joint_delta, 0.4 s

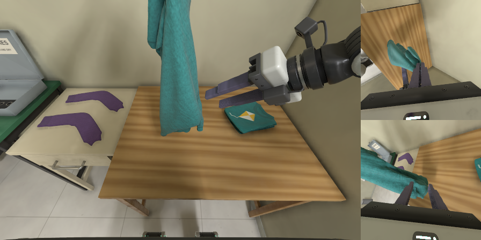R joints 81 65 -64 130 91 -59 -111, 439 -101 299, 41 62 -67, 11 -77 -63, 50. L joints 127 25 -71 88 102 -95 -30, 464 32 535, 50 -31 -81, 83 -11 55, 3. Torso joints 335. Base. Head 0 49. Camera 148 0 542, 66 0 -75, 0 -100 0

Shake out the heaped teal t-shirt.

R506546506465620491526505 L498502499504499502502502 T502 B500500500
